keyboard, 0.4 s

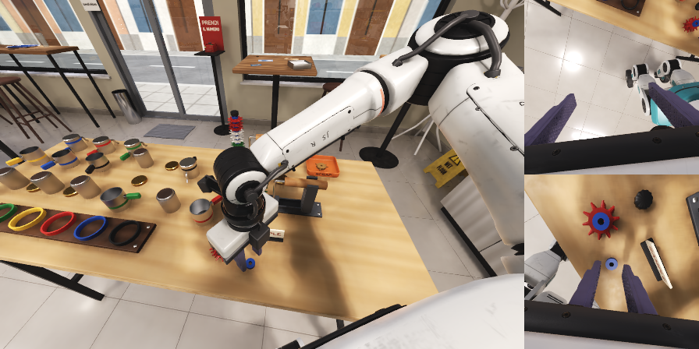R -29 417 171, 0 100 0, 69 0 73, 38. L -400 70 -24, 0 100 0, 95 0 32, 128. Base. Head -19 42. Camera 1310, 0 67 74, 100 0 0

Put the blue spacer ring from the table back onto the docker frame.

R> f26
